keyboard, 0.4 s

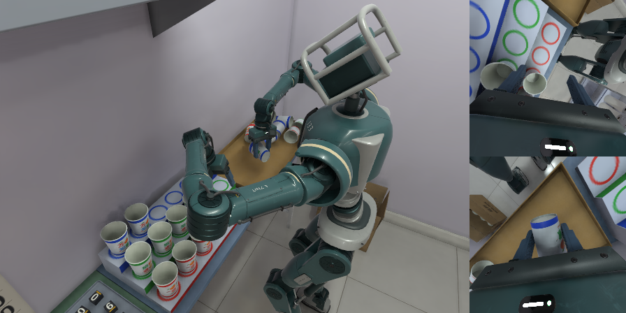R 109 717 976, 0 100 -9, -85 -4 -52, 51. L -57 655 724, 29 94 16, 93 -24 -28, 82. Base. Camera 1703, 0 60 80, 100 1 0

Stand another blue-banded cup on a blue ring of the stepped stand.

R> a22 r25 s18 i1 q35 j10 x2 L> d15 r23 w65 i15 e18 l6
